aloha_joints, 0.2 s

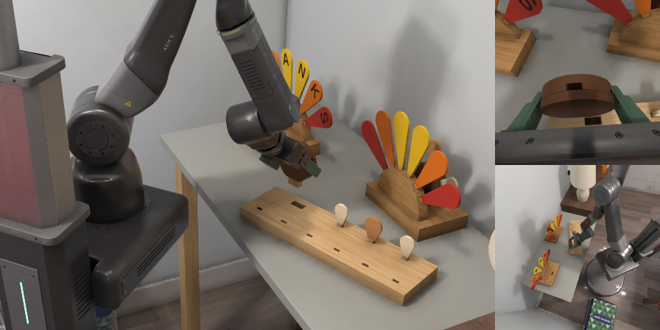R joints 64 39 116 109 32 35, 349 -298 118, 67 -24 -70, -35 -94 -2, 85. Torso joints 481. Base. Camera -984 -744 934, 79 34 -51, 40 -92 1
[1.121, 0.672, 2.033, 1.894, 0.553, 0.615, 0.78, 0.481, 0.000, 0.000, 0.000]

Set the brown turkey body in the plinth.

[0.901, 0.609, 1.996, 1.856, 0.356, 0.895, 0.69, 0.481, 0.000, 0.000, 0.000]
